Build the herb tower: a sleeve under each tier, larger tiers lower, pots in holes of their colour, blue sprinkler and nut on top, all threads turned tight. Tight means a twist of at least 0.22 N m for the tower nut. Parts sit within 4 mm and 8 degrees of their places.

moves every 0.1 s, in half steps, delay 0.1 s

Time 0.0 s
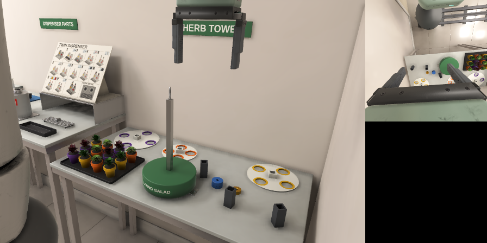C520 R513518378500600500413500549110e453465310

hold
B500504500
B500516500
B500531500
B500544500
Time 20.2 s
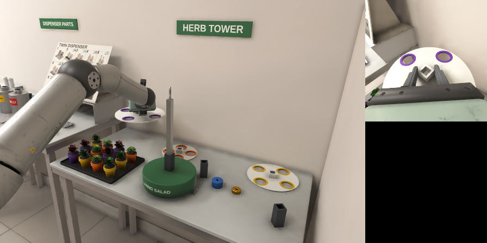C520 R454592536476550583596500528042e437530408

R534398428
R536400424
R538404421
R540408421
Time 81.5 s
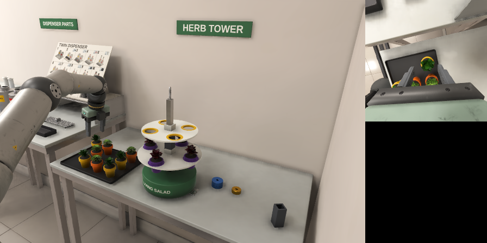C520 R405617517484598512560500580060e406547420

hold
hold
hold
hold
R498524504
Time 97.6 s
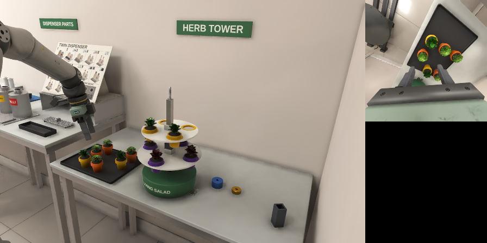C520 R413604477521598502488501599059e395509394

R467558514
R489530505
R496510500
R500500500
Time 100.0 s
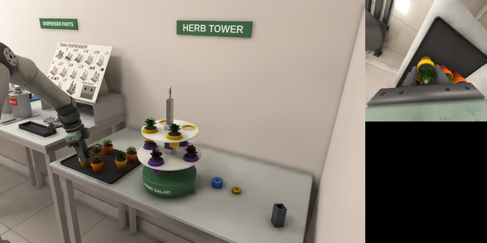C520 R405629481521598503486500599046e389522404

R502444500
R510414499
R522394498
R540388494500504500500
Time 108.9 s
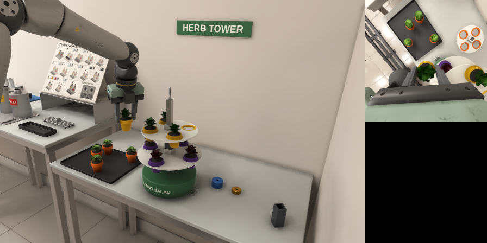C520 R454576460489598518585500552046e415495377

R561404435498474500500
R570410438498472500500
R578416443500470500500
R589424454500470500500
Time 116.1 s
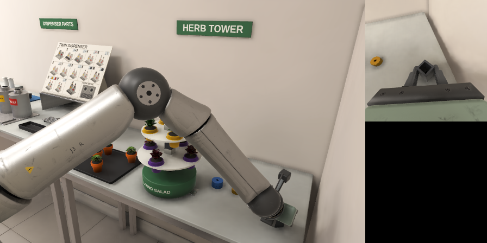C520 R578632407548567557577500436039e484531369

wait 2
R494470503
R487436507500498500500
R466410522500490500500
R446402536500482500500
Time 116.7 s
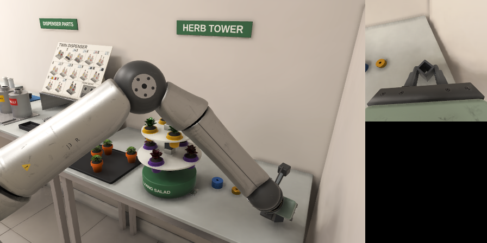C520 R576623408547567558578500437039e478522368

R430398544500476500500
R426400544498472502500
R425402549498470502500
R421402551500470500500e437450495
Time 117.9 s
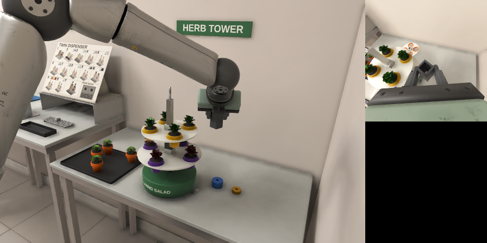C520 R527562438507567574600499491039e444494360

R413416552500470502500
R411418552502470500500
R409424554502472500500
R413438552500474500500
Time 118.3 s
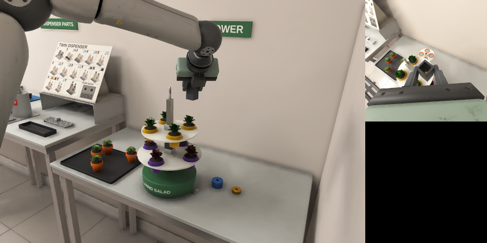C520 R505542450489567573599499516039e436490358

R434464539500482500500
R456490525500490500500
R479504512
R494504505
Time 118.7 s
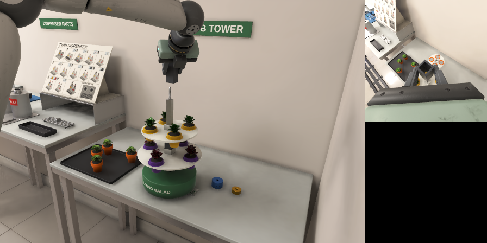C520 R492535458480567571596499527039e433490359

hold
R500500500
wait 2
R500528500
R500556500
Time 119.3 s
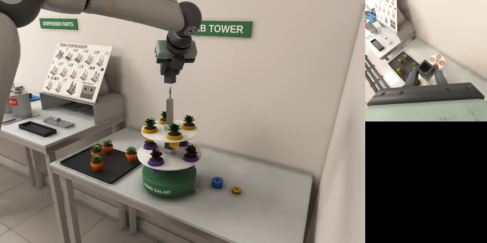C520 R492536458480567571596499527039e433490359

R502564502502500502500
R500556500
R500542500
R500526500
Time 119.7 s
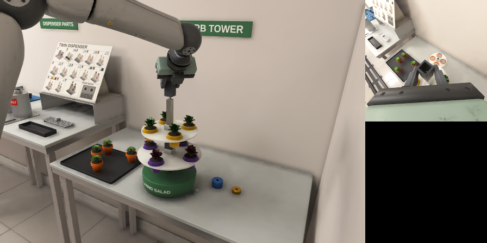C520 R492548458480566572596500527039e435491360

R502512498
R500504498
hold
hold
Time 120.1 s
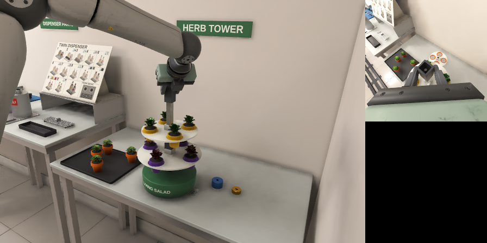C520 R492552458480567572596500527039e435491361

R500528500
R502558500
R502578500
R500576500
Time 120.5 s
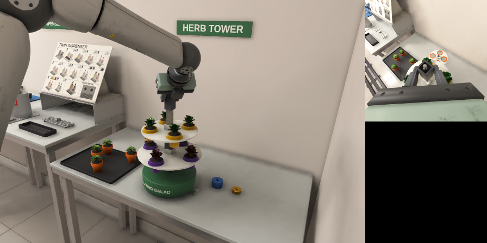C520 R492562458480566572596500527039e437492363

R500562500
R500542500
R500520498
R500506500
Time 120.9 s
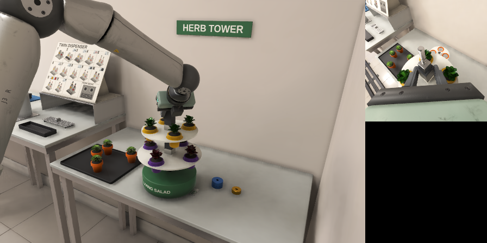C520 R492572458480566572596500527039e439494365

hold
hold
R500500500
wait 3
R500500500500500500512
hold
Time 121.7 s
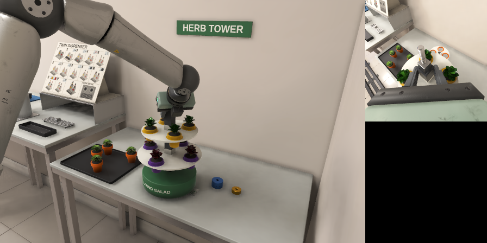C520 R492572458480567572596500527039e439494365

hold
R506486481
R511470456
R516448442502502496500
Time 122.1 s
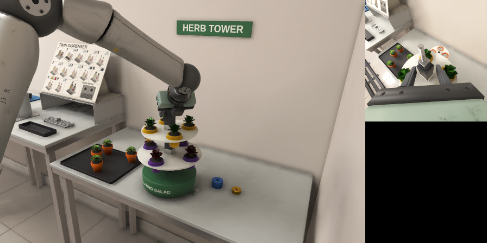C520 R493569453480566572596500527051e438492362

R516428444505504491500
R511406471511502487500
R502392504514498480500
R489396547513488474500
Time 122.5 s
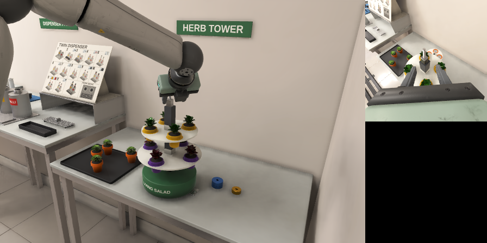C520 R495552446486564576596491525051e433488354

R479408579512476466500
R476436595508468459500
R476456593503464451500
R479472585498464448500
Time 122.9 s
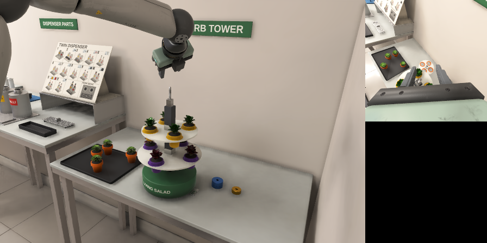C520 R491535463488561578583463541051e431488355

R482482574498464446509
R485488566496464446500
R487494564496466444500
R489498564496466444500
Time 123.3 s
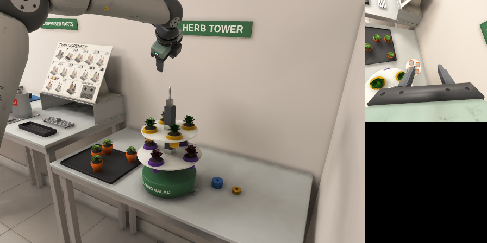C520 R487531481495568573542435563060e433493367

R488498560494466444500
R490502559492466445500
R489506562492466445500
R491510561492468447500
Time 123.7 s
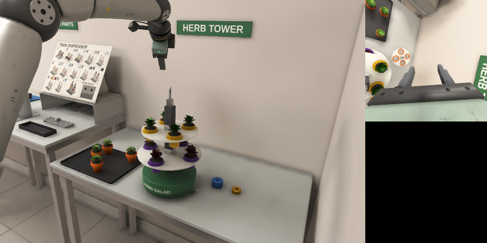C520 R485531493504571570500430571060e433497375

R493510561492468447500
R492514559490468445500
R492518559490468445500
R492522557488468445500
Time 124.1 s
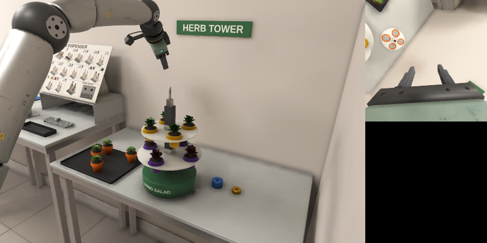C520 R482534508519571568450448569060e431505388

R494526557486468445500
R494530555484468445500
R498532551484470445500
R499536546482470446500
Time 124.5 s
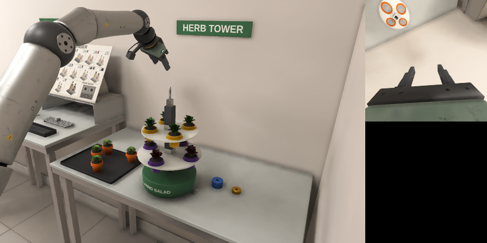C520 R481541520532569565419483557060e429514398

R499540544480470446500
R502544540478472446500
R502548534476472446500
R503550528472472449500
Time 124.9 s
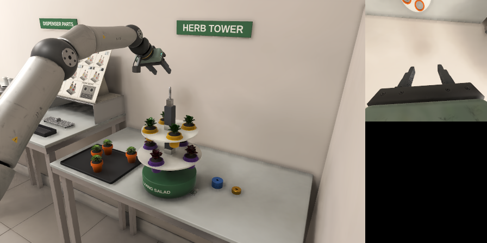C520 R481551528545563563411527536060e426523406

R507552523470472449500
R508556519470474449500
R507556513468474451500
R509556507465474454500
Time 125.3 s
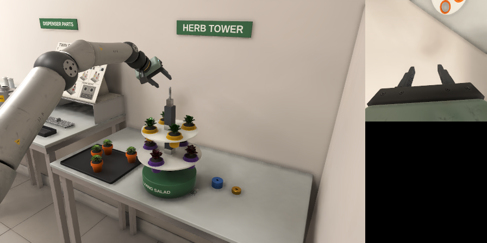C520 R482561532555559560422561511060e424529410

R511558505463472454500
R510560501463472454500
R512558497463474454500
R513558493461474456500
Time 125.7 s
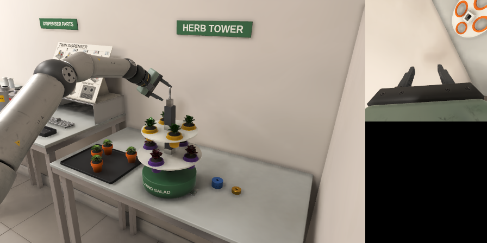C520 R485575533564553556454584472060e420535415

R513558491459472458500
R515558486457472460500
R513556487457472460500
R514556484457472460500
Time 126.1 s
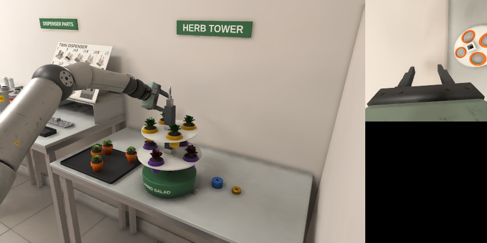C520 R488588530568550554490579439060e417538416

R514558482457472460500
R514556480458472462500
R514556478456470463500
R517560474456470465500
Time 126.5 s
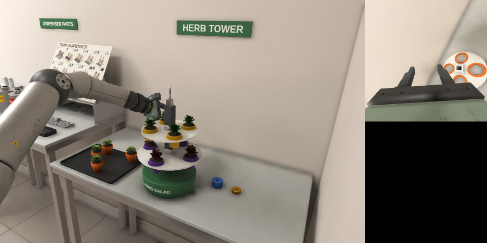C520 R491600526571547553527552419060e414541418

R517566472454470465500
R520576466452470467500
R526588459453472471500
R524580463464480480500
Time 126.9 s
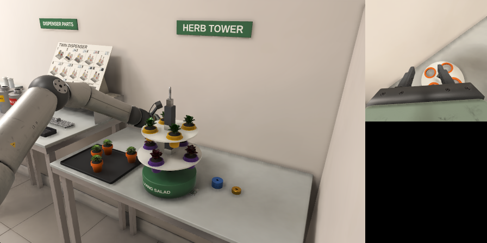C520 R496617519570548553554512417060e412547420

R517566474477488488500e493538513
R510540485e495526509
R505514493496500498500e498510502
Re502500500
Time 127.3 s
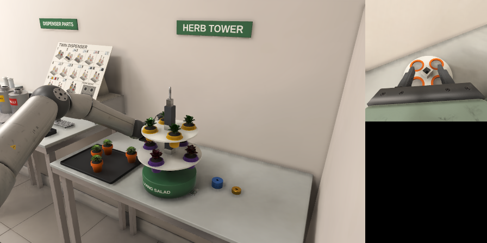C520 R499627515570550551559500419060e411552422

hold
R500500500
hold
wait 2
R509518507
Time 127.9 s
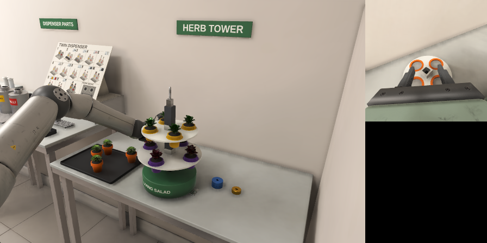C520 R499627515570550551559500419060e411552422

R518538514
R522546518500500502500
R518536514
R511522509
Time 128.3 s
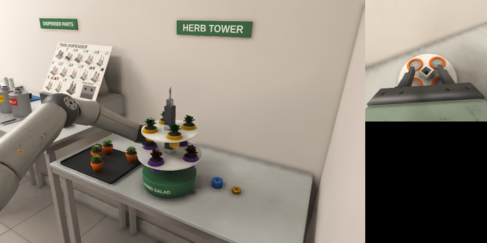C520 R503635518570550551559500419060e418560423

hold
hold
R498498500500498500460
R500500500500498500460
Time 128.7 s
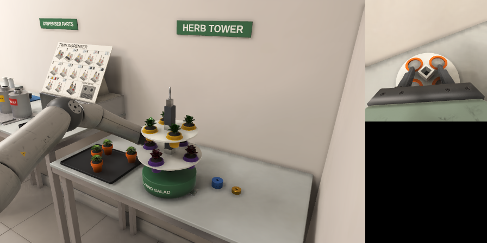C520 R503636518570550551559500419060e418561423

R500500500500500500460
R500500500500500500490
R500500500500500500490
R500500500500500500490
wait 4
R498472502
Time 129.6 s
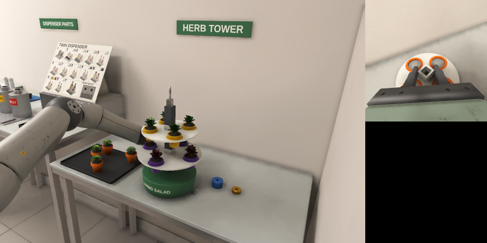C520 R503636518570550551559500419042e418561423

R492440505
R481410510500504500500
R471394513500508500500
R467382510500512500500
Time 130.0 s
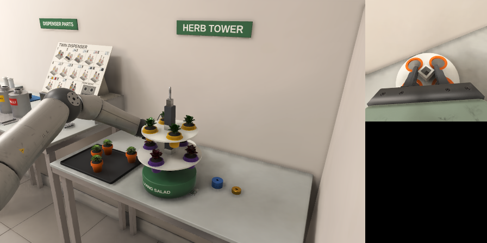C520 R501624520570550551558500419042e419552421

R466380504500516500500
R469382495500518500500
R470382487500518500500
R473382477500518500500
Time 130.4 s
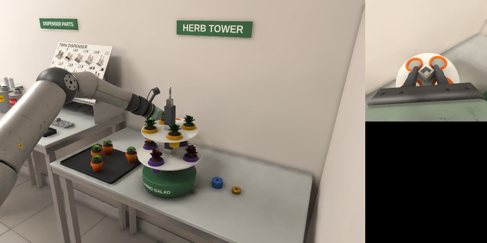C520 R493595520576550541548500412042e419535415

R476384468500518500500
R479386458500518500500
R484388449500518500500
R491392439500516500500
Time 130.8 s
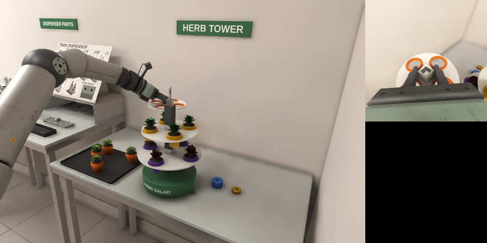C520 R488573514580550532537500407042e416526409

R496396430500514500500
R499402422
R503412417500504500500
R508418409
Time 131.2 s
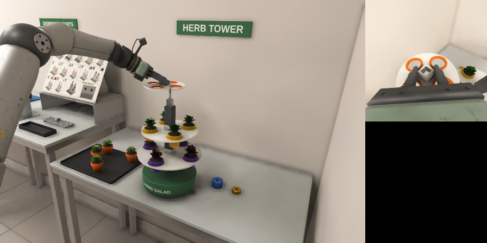C520 R487547496583550525528500404042e413507393

R511428402
R516440394
R520458389
R523486395
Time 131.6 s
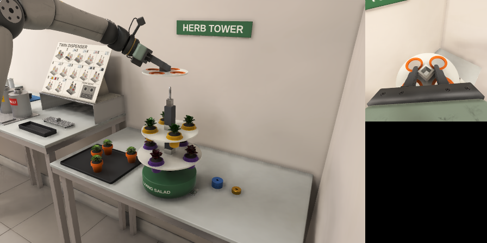C520 R490533474583550524528500404042e413492372

R522512407
R515536438
R506544467
R503530490
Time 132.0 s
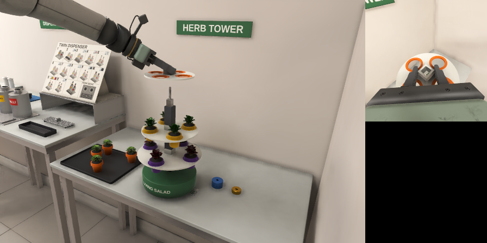C520 R494537457583550524528500404042e413488361

hold
hold
hold
hold
R500528500
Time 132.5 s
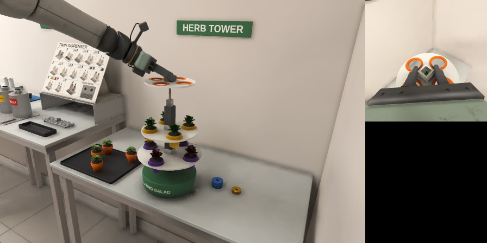C520 R495539456583550524527500404042e413488361

R500556500502500498500
R500564502
R498554500
R500542500
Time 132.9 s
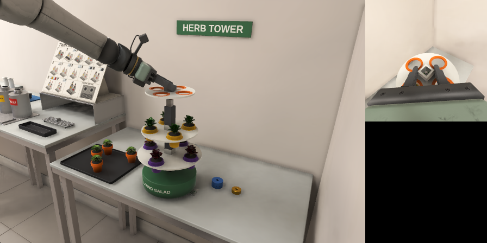C520 R495549456583549524527501404042e413489364

R500526500
R500512500
hold
hold
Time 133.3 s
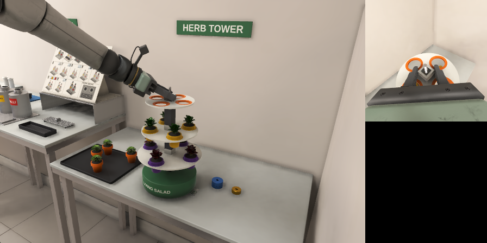C520 R495555456583550524528501404042e412490366

hold
R500514500e493502509
R500528500e492506515
R498522500
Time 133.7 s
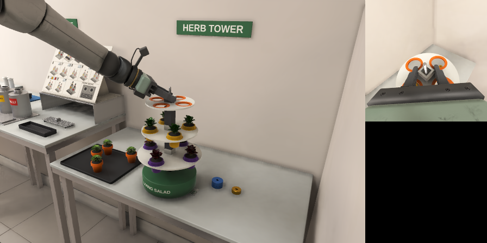C520 R495559456583550524528501404042e411490368

R500506500
hold
hold
R500500500
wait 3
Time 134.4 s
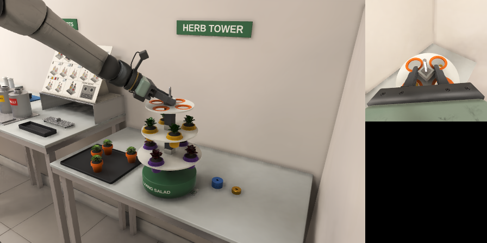C520 R495559456583549524528501404042e411491368

R500500500500500500512
hold
hold
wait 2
R481486494
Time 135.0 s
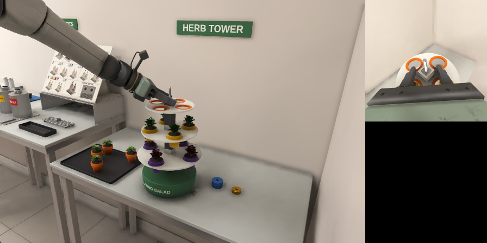C520 R494559456583549524528501404054e411491368

R456470489
R437462491
R428468500
R411490518
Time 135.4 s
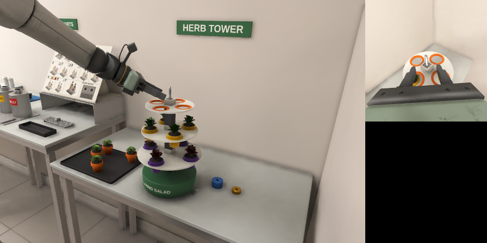C520 R482552455583549524528501404054e409488361

R395518536498500504506
R389548549494496517500
R390564546488494534500
R394578542483494548500
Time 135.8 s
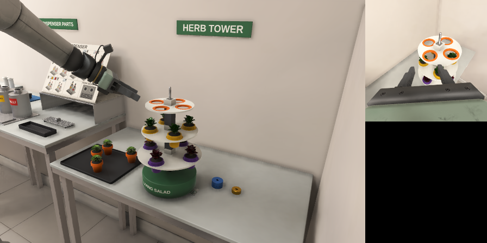C520 R459561463576561523530500405060e405490367

R394588538482492554500
R399596533480492557500
R402602527480492557500
R412608522482492554500
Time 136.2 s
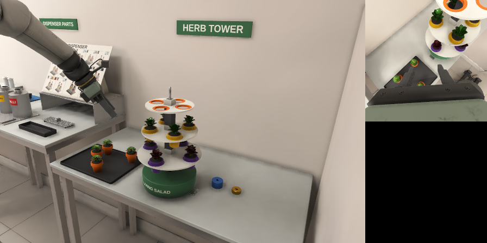C520 R436581471544589515535499406060e407495378

R421612515483492550500
R437616511490494533500
R453618507496498515500e494538551
R470602501e486534542
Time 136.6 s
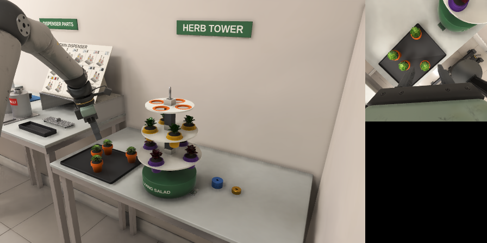C520 R421606473520598508539500408060e410504390

R488578499500500502500e491526531
R498542498
R500514500
hold
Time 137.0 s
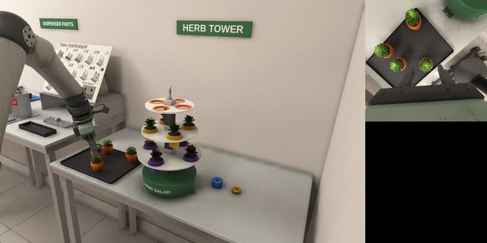C520 R419617473519598508539500408060e408507394

hold
R500500500
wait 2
R502526502
R502552502
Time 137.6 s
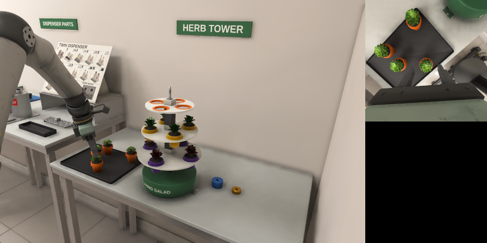C520 R420619473519598508539500408060e408508395

R502558502
R502548502
R502530502
hold
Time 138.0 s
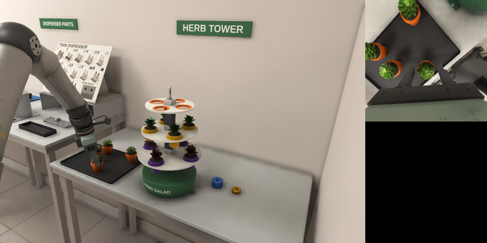C520 R420630473519598508539500408060e408513400

hold
R500498500500500500482
hold
hold
